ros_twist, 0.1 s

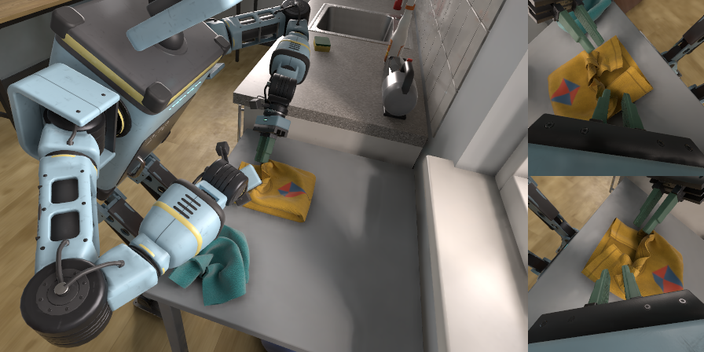R 364 -78 848, -6 69 -73, 69 55 46, 22. L 369 56 847, -1 -67 -74, -71 53 -47, 22. Base. Camera 564 -642 1437, -19 72 -67, 94 32 8

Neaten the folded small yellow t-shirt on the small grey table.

right_twist: {linear: {x: -0.013, y: -0.033, z: 0.030}, angular: {x: 0.00, y: 0.00, z: 0.00}}
right_gripper: {position: 0.022}
left_twist: {linear: {x: -0.010, y: 0.035, z: 0.027}, angular: {x: 0.00, y: 0.00, z: 0.00}}
left_gripper: {position: 0.022}
cmd_vel: {linear: {x: 0.000, y: 0.000}, angular: {z: 0.00}}
